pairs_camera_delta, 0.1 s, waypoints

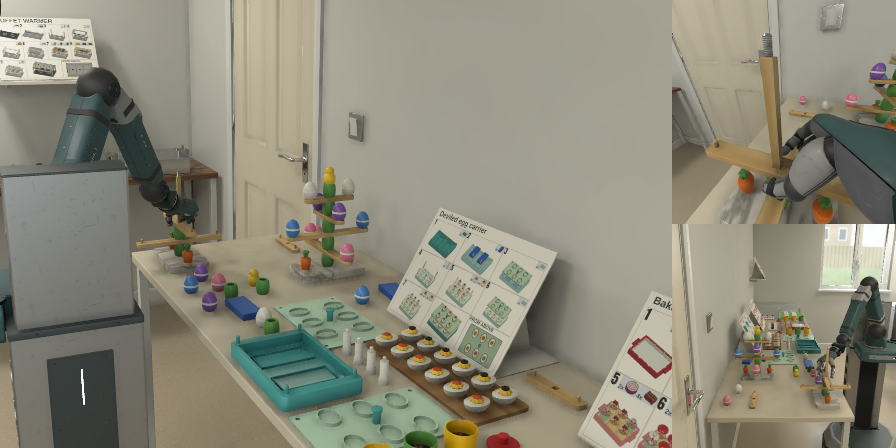R -467 -7 2250, -34 54 77, 88 -11 46, 26, tips 15 19 125, 15 76 125, 7 43 70. Base. Camera 745, 3 -96 -27

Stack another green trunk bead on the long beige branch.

position x=+4 y=-18 z=-13 rotation rx=-0.4 ry=-0.1 rz=+0.0 grip=+2 thumb thumb_x=+0 thumb_y=-1 thumb_z=-1 index index_x=+0 index_y=+0 index_z=+0 middle middle_x=+0 middle_y=+0 middle_z=+3 | base forward=-1 left=+0 turn_left=+0.0
